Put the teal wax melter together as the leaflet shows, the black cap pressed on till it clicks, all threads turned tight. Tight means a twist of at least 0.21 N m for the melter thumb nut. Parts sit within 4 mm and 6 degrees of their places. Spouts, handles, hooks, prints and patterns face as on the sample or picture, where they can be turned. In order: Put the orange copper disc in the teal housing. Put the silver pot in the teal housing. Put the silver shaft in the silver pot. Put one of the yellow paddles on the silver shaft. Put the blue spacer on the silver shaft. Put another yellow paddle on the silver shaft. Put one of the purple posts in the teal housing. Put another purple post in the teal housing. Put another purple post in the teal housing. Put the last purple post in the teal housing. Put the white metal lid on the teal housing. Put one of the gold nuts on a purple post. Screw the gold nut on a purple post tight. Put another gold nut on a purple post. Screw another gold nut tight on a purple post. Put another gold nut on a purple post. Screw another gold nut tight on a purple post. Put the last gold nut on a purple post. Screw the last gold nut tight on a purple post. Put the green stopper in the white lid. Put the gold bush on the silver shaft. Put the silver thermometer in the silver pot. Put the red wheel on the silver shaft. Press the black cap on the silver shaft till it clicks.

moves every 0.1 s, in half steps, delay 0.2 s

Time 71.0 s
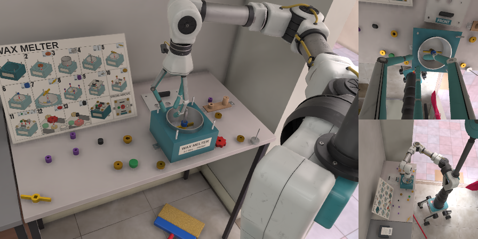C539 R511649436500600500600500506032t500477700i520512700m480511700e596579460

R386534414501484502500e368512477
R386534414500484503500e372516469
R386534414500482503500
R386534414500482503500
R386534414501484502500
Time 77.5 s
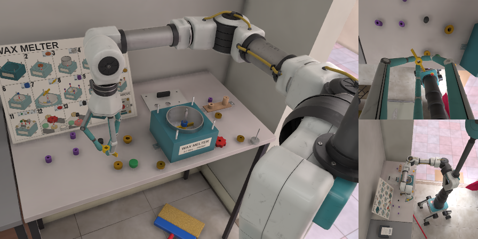C539 R471663407499600500600501501017t500486699i513508700m487507699e549586450

R609456576499534498500t500509497i484492494m515494494
R611456575500534497500
R610456574502532499500
R609458576502532499500
R609460576502532499500
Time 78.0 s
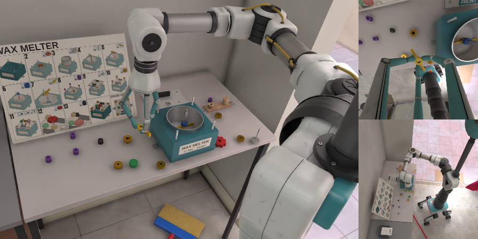C539 R494654423499600500597501477017t500486699i513508700m488507699e576581459

R611468578499532498500e637488495
R608476575499532498500
R593494564499528498500
R574508548500522497500
R544512527
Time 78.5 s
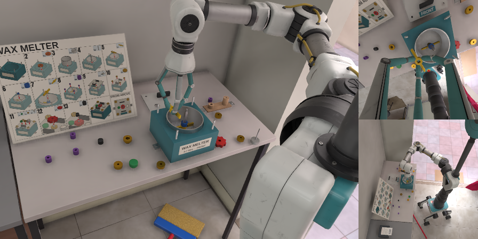C539 R517647440499600500590501455017t500486699i513508700m488507699e604578460

R521506512502506499500
hold
hold
hold
hold
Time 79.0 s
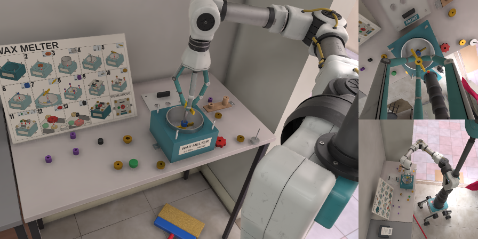C539 R527649447500600500585500447017t500486699i513508700m488507699e615579458

hold
R498498497
R496498495
hold
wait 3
R500498497
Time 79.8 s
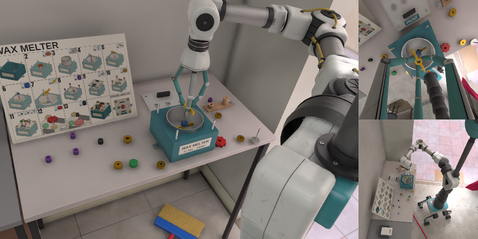C539 R526649446500600500585500447017t500486699i513508700m488507699e614579458

R500502497
R500506497
R500508497
R500510497
R500510497
R499510496
R499510496
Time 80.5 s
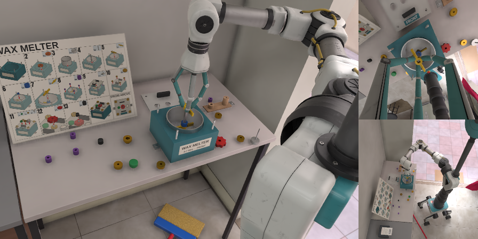C539 R526651446500600500585500447017t500486699i513508700m488507699e614580458

R499512496
R500512497
R500510497
hold
hold
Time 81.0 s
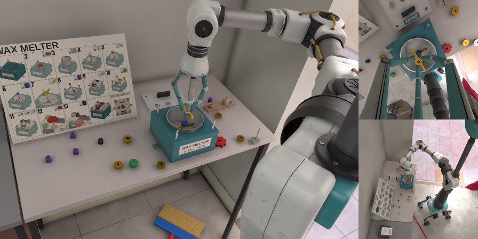C539 R526653446500600500585500447017t500486699i513508700m488507699e614581458

hold
hold
R499518498
R499538498
R500554497
R500554497t500506498i488493495m511495496
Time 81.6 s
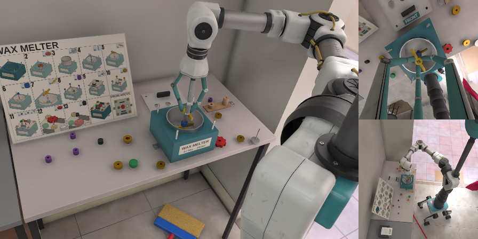C539 R526655446500600500585500447017t500486699i513508700m488507699e614581458

R500538497t500502500i496498499m504498499
Rt500499500i501500500m499500500
R500506497t500499500i501501500m499501500
Rt500498500i501501500m499501500
Rt500498500i502501500m498501500
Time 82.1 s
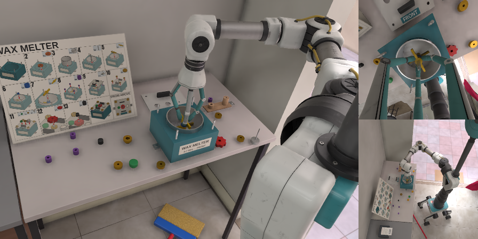C539 R526664446500600500585500447020t500485699i515509700m486508700e614584458

Rt500496500i504502500m496503500
Rt500496500
Rt500497500
Rt500498500m499500500
hold
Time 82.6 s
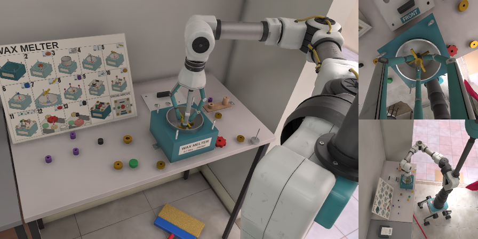C539 R526664446500600500585500447030t500479699i519511700m482511700e614585458

hold
R500470497
R500440497500502500500
R500406500500506500500e509468499
R504390505500510500500t500502501i497498500m502499500
R516404535500514500500t500502500i495497499m504498499
R534432567500514500500t500507498i490494497m510494497
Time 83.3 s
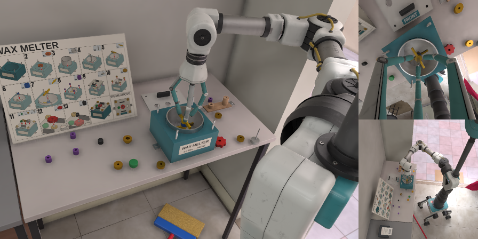C539 R526657446500600500584500446031t500478699i519511700m481511700e614582458

R549468595500516500500t500502499i498498499m502499499
R555492611500516500500t500500501i502501501m498501501
R556508615502516499500
R556516615502516499500
R555532611502516499500i501501500
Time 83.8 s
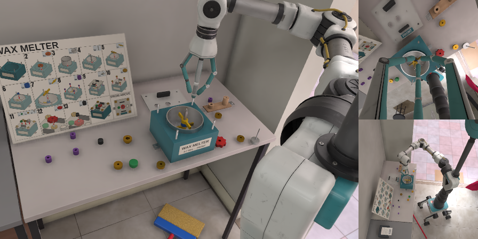C539 R533644460499600500578500437020t500482699i514508699m486508698e622579456

R554546606502516499500
R552560603502516499500e521508492
R550568600502514499500
R549570598503516500500
R546574595503516500500
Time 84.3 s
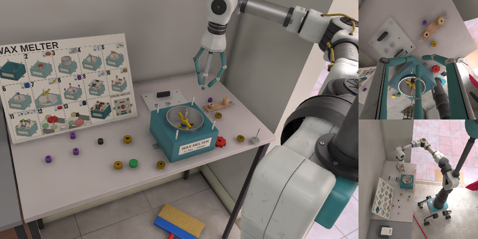C539 R544652484500600499570499429024t500482700i516509699m485509699e628581454

R544578589503516500500
R540582580503514500500
R529580558503512500500
R519570533
R508546514
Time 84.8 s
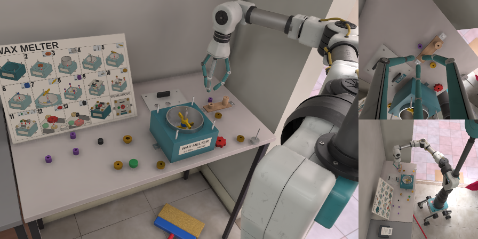C539 R553668504500600499562500422024t500482700i516509699m485509699e627585454

R502522503500502500500
hold
hold
R501498494
hold
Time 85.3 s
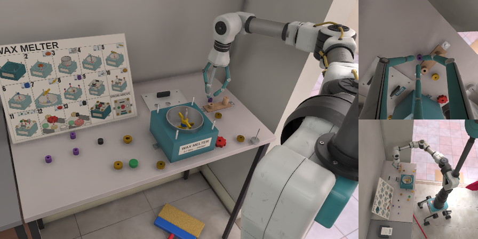C539 R556678509500600500559500419024t500482700i516509699m485509699e625587455

R502504496
R506518495
R508528497
R506532495
R503526498
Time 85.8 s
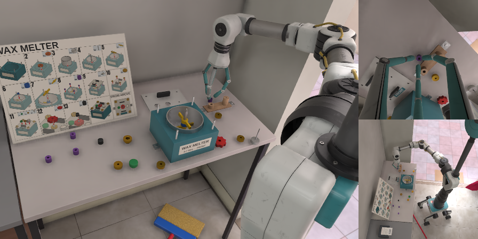C539 R556680508500600500559500419024t500482700i516509699m485509699e625588454

hold
hold
hold
Rt500506500i496497500m504498500
hold
Rt500506500i496498500m504498500
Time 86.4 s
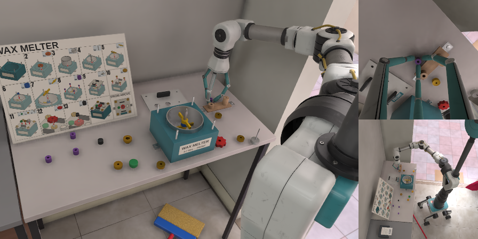C539 R557685508500600500559500419024t500482700i516509699m485509699e625589454

Rt500506500i495498500m504498500
Rt500503499i496498499m503498499
Rt500506497i491494496m508495496
Rt500510495i486491494m514492494
Rt500511496i486491494
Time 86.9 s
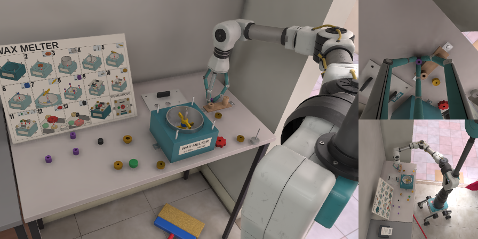C539 R557685508500600500559500419014t500488700i512508700m488508700e625589454

hold
R499498496
hold
hold
R493466497502494499500
R485438493500488500500
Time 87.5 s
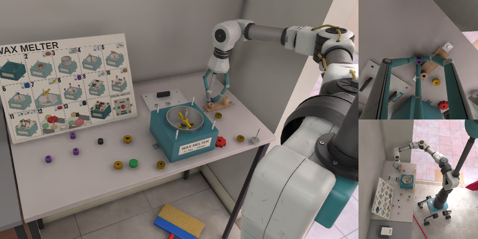C539 R557685508500600500559500419012t500489699i512507700m489507699e625589454

R471414469501478502500
R459410436500472500500
R450412410500466500500
R442416396500464500500e504476499
R442420392500464500500
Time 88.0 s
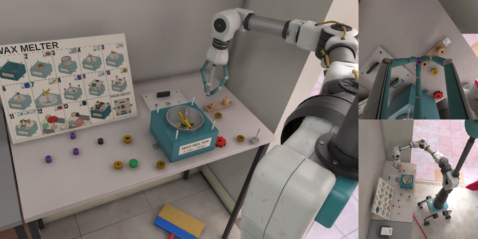C539 R552672503500600500569500427012t500489699i512507700m489507699e626586454

R442420389499464498500
R442420389499464498500
R443426391499464498500
R450448407500470500500t500509497m513495495
R462476426498476501500
